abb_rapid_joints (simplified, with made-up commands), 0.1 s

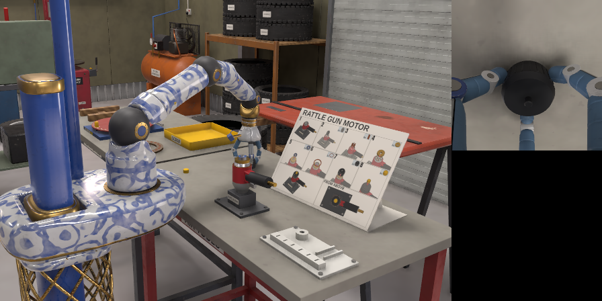R joints -17 63 11 59 -11 59 -37, 625 234 20, 0 1 -100, 42 91 1, 54, tips 0 -33 146, 32 18 146, -30 18 146. Torso joints 587. Base. Camera -423 -1263 637, 51 81 -30, 85 -53 0
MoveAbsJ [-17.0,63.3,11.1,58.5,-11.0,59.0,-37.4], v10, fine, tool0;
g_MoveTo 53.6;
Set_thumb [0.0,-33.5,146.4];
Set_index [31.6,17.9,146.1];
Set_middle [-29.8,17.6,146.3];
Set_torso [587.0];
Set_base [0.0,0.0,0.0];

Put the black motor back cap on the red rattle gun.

g_MoveTo 37.6;
Set_thumb [0.0,-20.4,141.6];
Set_index [14.5,8.4,140.1];
Set_middle [-14.1,7.8,140.6];
Set_base [0.1,0.0,0.0];
